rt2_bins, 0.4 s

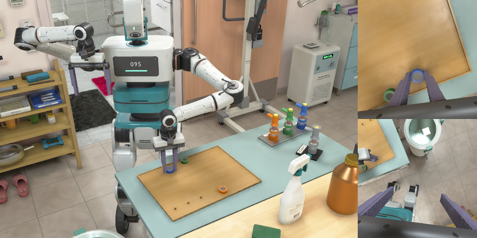R 321 -160 361, 0 0 -100, 1 -100 0, 128. L 397 158 21, 0 0 -100, 32 -95 0, 36. Base. Camera 1713 281 1030, -87 -5 -50, -5 100 -2

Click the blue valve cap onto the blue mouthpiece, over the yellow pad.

0 128 128 128 128 128 128 0 119 143 171 128 128 128 206 128 128 128
